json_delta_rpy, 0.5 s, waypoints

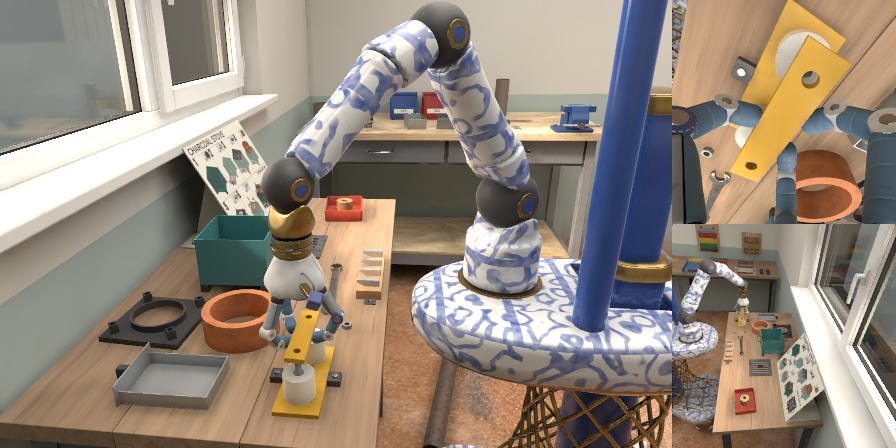R 408 275 76, 0 0 -100, 100 -1 0, 32, tips 0 -28 133, 18 13 130, -18 13 131. Base. Camera 251 930 523, 13 -92 -36, -99 -13 -2

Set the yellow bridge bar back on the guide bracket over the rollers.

{"arm": {"position": {"x": -1.8, "y": -0.2, "z": -5.7}, "rotation": {"roll": -0.6, "pitch": 2.5, "yaw": 0.0}, "grip": 0.12, "thumb": {"thumb_x": 0.0, "thumb_y": 7.8, "thumb_z": -3.9}, "index": {"index_x": -3.5, "index_y": -5.0, "index_z": -2.7}, "middle": {"middle_x": 3.7, "middle_y": -5.4, "middle_z": -2.8}}, "base": {"forward": 0.0, "left": 0.2, "turn_left": 0.0}}
